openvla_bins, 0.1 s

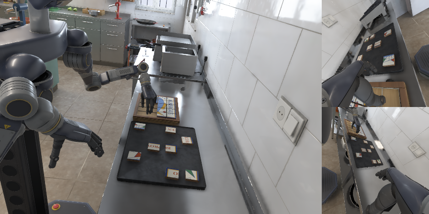R -235 135 649, -13 88 45, 75 -21 63, 96, tips 15 -12 123, 21 106 124, 4 106 125, -13 107 122, -28 104 102. L -88 10 1387, -10 90 41, -46 -41 79, 72, tips 15 -3 125, 24 -90 126, 6 -90 125, -10 -40 66, -21 -39 60. Base. Camera 715, 12 -88 -45

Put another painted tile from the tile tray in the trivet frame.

128 128 128 128 128 128 255 128 128 128 128 128 128 128 128 128 128 128 128 128 128 128 125 136 114 129 146 138 192 128 128 128 128 128 128 128 128 128 128 128 128 128 128 128 128 128 128
